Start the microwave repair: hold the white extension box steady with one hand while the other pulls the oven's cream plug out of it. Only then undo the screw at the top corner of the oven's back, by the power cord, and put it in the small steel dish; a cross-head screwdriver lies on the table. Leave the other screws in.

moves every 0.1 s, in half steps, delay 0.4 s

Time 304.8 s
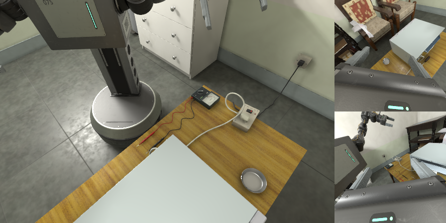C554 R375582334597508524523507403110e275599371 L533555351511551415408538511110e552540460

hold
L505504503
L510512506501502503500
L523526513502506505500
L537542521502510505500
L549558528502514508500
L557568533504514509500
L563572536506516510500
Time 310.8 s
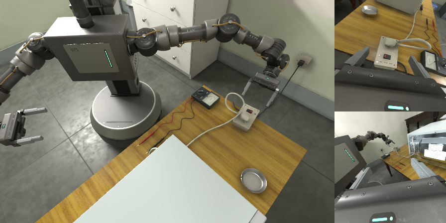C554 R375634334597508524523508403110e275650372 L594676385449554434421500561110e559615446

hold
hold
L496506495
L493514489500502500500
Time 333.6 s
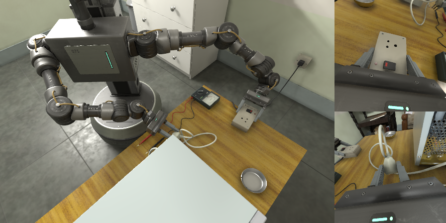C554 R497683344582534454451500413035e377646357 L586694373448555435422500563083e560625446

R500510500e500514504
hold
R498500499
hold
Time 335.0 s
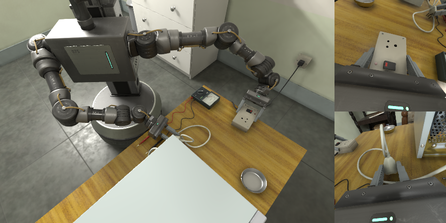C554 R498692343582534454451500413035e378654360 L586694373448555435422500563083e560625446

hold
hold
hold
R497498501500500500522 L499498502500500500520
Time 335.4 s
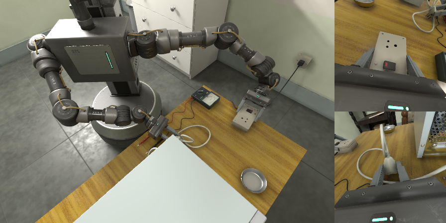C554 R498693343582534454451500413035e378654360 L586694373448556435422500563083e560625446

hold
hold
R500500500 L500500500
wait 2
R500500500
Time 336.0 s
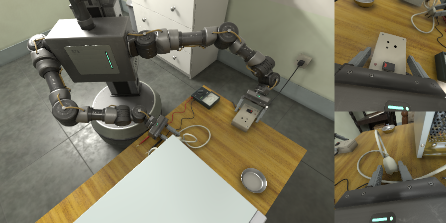C554 R497692344582534454451500413057e378654360 L586694373448556435422500563103e560625446

hold
hold
hold
hold
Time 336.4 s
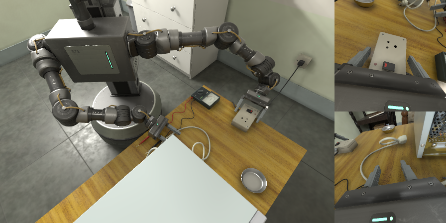C554 R498692343582534454451500413057e378654360 L586694373448555435422500563103e560625445

hold
hold
hold
hold
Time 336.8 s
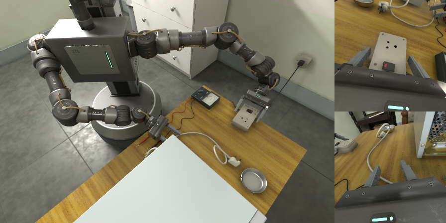C554 R498693343582534454451500413057e378654360 L586694373448555435422500563103e560625445

R500492500e499496502 L498492499e499492502
R500478500e499484502 L498480499e499480502
R499464502e500468500 L499464502e499468502
R497454501e498460499 L500452500e499458502
R498450499e498456499 L500448500e501452503
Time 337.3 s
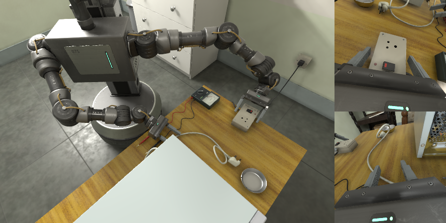C554 R498692343582534454451500413057e378653360 L586693373448555435422500563103e560624446

R500450500e500452500 L500448500e499452502
R500454500e502456501 L500454500e499456502
R500460500e502460501 L500460500e500462500
R498464499e500462500 L499464502e500464500
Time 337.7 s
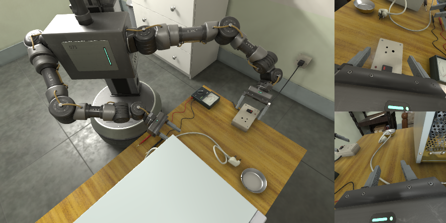C554 R497684344582534454451500413057e378648360 L586686373448555435422500563103e560618446

R500462500e500462500 L500462500e500464500
R500462500e500462500 L500462500e500462500
R500462500e502462501 L500460500e500462500
R500464500e501464503 L500464500e500464500
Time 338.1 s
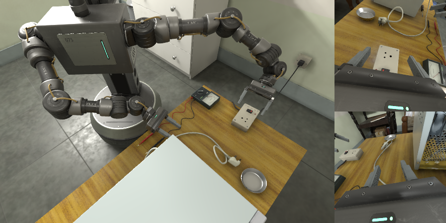C554 R498675343582534454451500413057e377639359 L586676373448555435422500563103e560609446

R500462500e500462500 L500462500e500462500
R500464500e500464500 L498464499e500464500
R499464502e500464500 L497462501e499464502
R497464501e500464500 L500464500e500464500
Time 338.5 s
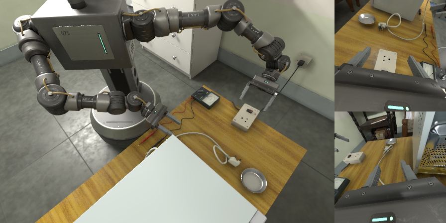C554 R498667343582534454451500413057e377631359 L586668373448555435422500563103e560601446

R498468499e501466503 L500468500e501468498
R500478500e502472504 L500478500e499476497
R500492500e502486504 L500490500e501488498
hold
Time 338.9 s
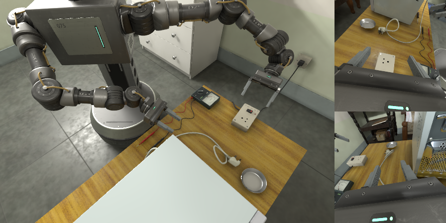C554 R498659344582534454451500413057e378623359 L586660373448555435422500563103e560593446

hold
hold
hold
R490498494503500502500 L489492496499500502500
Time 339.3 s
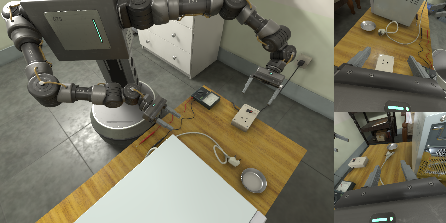C554 R498656343582534454451499413057e378617360 L586657373448555435422500563103e560588446

R476498486507498504500 L475482491499500506500
R450498474510496506500 L454468483499498511500
R431498463513494510497 L436454475499498513500
R414498458515492511500 L419442468497498517500
R402500458516492509500 L411436463497498521500
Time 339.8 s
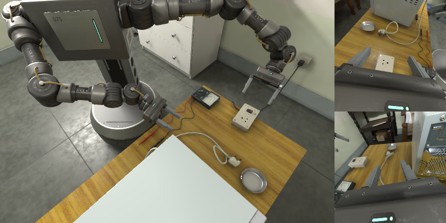C554 R497656343582535454451500413057e377617359 L585657373447555435422499563103e560588446

R394500463515494506493 L407434461497498521500
R393500469512496502487 L405434460497500521500e490522534
R390500479506496497500 L404436462498500520500e491530527
R390500491502498492500 L405440460498498520500
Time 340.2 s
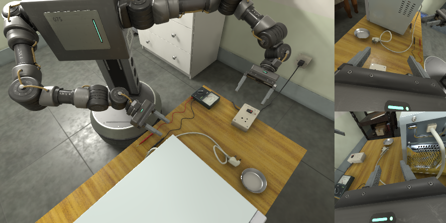C554 R483656336581544461454505411054e363614353 L573648368443549434422492562103e558585454

R391502502499502490500 L404444459499498518500
R390504511495504488500 L403446461499500518495
R391504521491506483500 L404446459500500516500
R395504530488506481500 L402450458499500513476e504520484
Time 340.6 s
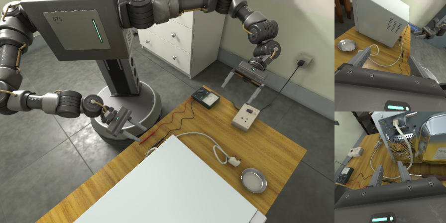C554 R461656330582548467457512410041e340612348 L553635360437539433423482561103e557589462

R398504541484508479500 L400454457500500512500e504520477
R403504549482510478500 L400458457500500512466
R408506556483512477500 L401462455502500508500
R413506561482512476500e421582602 L398470456503502506472
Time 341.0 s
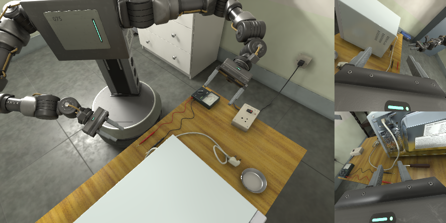C554 R438656333585539464456513411041e315619352 L532623352434531432425472560098e556594463

R421506558481510477500 L399474454502502504500
R434504552483508481500 L399482454503502499500
R452504540487506486500 L399492454505502496500
R471502527492504491500 L398500453507502492500
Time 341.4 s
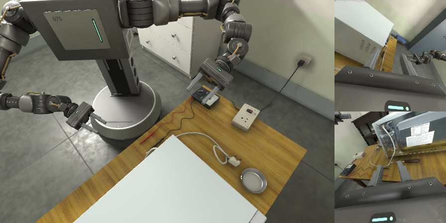C554 R417657343586522455452509413041e293635369 L511614343432527432427466560050e558596455

R486502513497502494500 L400510453510502487500
R495500504499502497500 L402520454510504483497
R500500500 L410532456510504478500
L418542458510504474500e463452371
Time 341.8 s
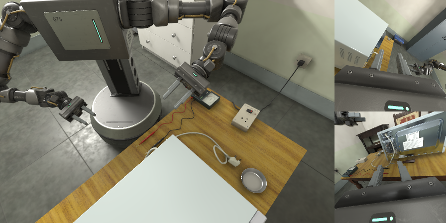C554 R403658354585505448448506415041e281645388 L489610333430529434428464560036e560591439

L426550460512504470500e453450372
L435552465512504467500
L445558471513504466500
L455562474513502466500
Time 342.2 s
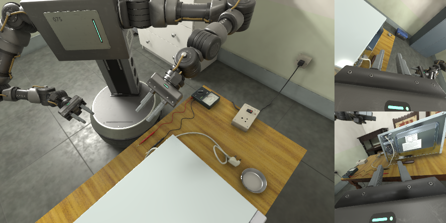C554 R401658356584502446446506416041e280647391 L469615323433542438426469559033e557583413

L461564476513502466500
R500500500 L466566479513502466500
L473566482513504466500
L478566485513502466500e414478424
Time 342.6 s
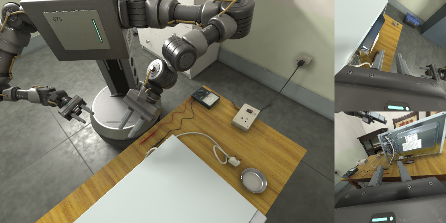C554 R401658356584502446446506416041e280647391 L454626316443561445422481560033e546574387

L481566485513502466500e405476428
L481564485511502465500e401484432
L485566487511502465500
L488568489511502465500
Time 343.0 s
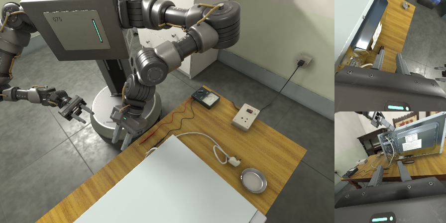C554 R401658356584502446446506416041e280647391 L447640311459578452420495560033e530569369

L494568490512502463500
L493568492512502463500
L496568491511502465500
L496566491511502465500
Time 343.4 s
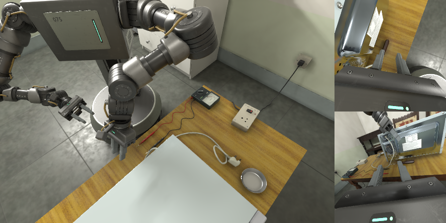C554 R401658356584502446446506416041e280647391 L443654308480589460422511562033e510566354

L498560492511502469500
L497550494509500473500
L498536496505500480500
L498522499502500488500
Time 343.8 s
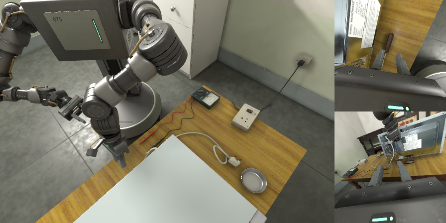C554 R401658356584502446446506416041e280647391 L442671306507595469429527565033e482573344

L498508499501500494500
L500502500
hold
hold
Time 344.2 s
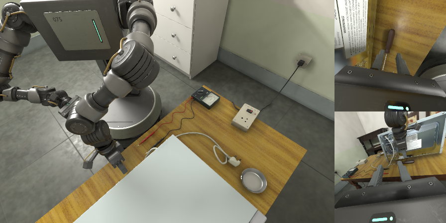C554 R401658356584502446446506416041e280647391 L441680305522594473434535567033e470578341

hold
hold
L501502498
R502500501
hold
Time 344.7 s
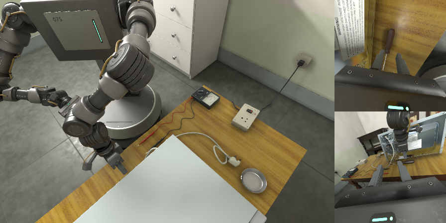C554 R401658356584502446446506416041e280647391 L441681305525593474435536567033e468580341

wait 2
L504506498
L509516496
L515532490499502497500
L520544486498502496500e510546499
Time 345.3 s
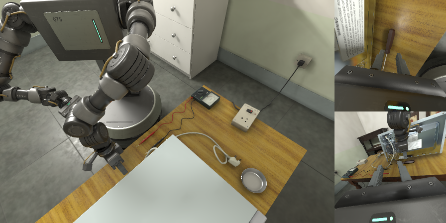C554 R401658356584502446446506416041e281647391 L441681304525593474435536567033e468580341

L520550486
L521550487497500498500
L514540487e508542502
L509530492e508540502
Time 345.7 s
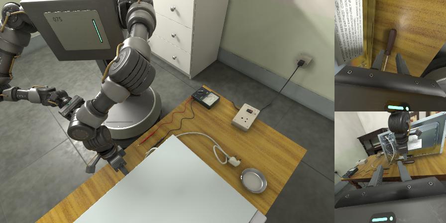C554 R401658356584502446446506416041e281647391 L444687302526593473437538568033e468585341

L507520495e508526502
L504512498
R500500500 L501504498
hold
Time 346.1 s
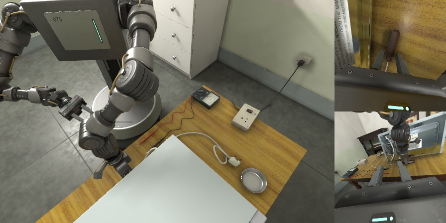C554 R401658356584502446446506416041e281648391 L447696300527592472437539567033e470595341

hold
R500500500
L501504498
L502506497
L501506498
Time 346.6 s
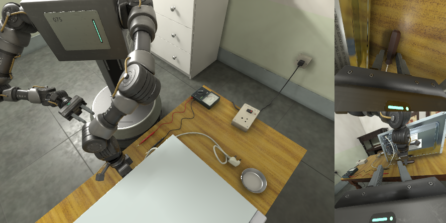C554 R401658356584502446446506416041e281648391 L447698299527592472437539567033e470596341

hold
L500500500
hold
hold
hold
